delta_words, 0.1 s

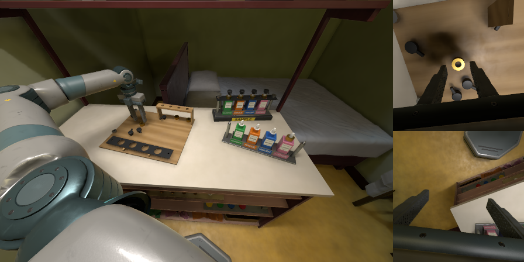R 450 295 78, 0 100 0, -83 0 56, 128. L -338 496 613, 0 100 0, 97 0 -24, 50. Base. Head 34 44. Camera 554, 0 70 72, 100 0 0

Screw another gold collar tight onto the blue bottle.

R right 0 L down 16 B500500500
